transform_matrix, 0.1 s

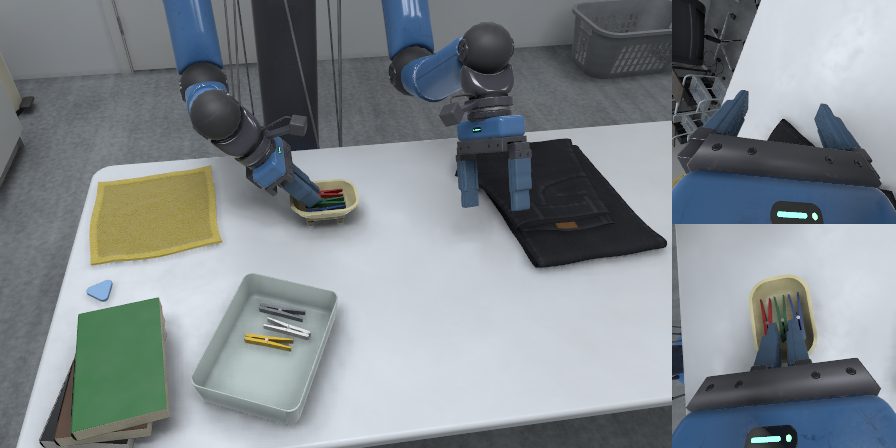R 550 -4 55, 1 62 -78, 100 0 1, 14. L 699 262 139, 60 1 -80, -74 -37 -56, 94. Camera 1281 -63 692, -71 10 -70, 14 99 0
right matrix: -0.001 1.000 0.007 0.550 0.782 -0.003 0.623 -0.004 0.623 0.006 -0.782 0.055; gripper: 0.014
left matrix: 0.303 -0.739 0.602 0.699 -0.928 -0.373 0.010 0.262 0.218 -0.562 -0.798 0.139; gripper: 0.094

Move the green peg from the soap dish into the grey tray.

right matrix: -0.002 1.000 0.008 0.549 0.782 -0.003 0.623 -0.005 0.623 0.008 -0.782 0.052
left matrix: 0.303 -0.738 0.602 0.699 -0.928 -0.373 0.009 0.262 0.218 -0.562 -0.798 0.139
